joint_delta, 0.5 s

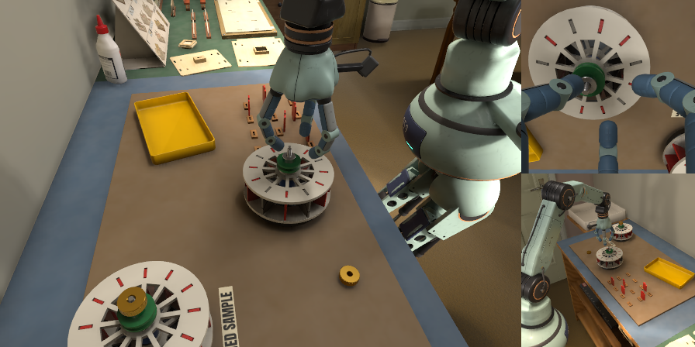R joints -42 27 85 -6 62 -27, 401 358 169, -1 -1 -100, 32 95 -1, 48, tips 0 -32 147, 28 16 146, -28 16 146. Torso joints 282. Base. Camera 444 801 487, 3 -75 -66, -100 -4 0

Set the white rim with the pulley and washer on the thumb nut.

R526498516498486476501t500500499i500500500m500500500 B500500500
